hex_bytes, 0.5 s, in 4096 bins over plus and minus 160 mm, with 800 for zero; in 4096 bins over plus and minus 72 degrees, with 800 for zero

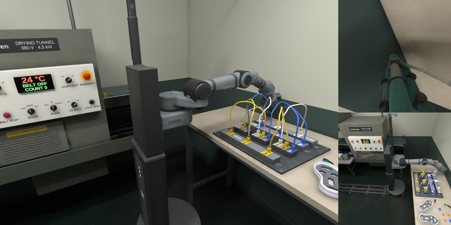R 709 480 1271, 44 71 54, -43 70 -57, 16. Base. Camera 1385, -2 34 94, 100 5 0

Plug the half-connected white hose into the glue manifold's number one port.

8DB8FD4716667CD690FFC800800800
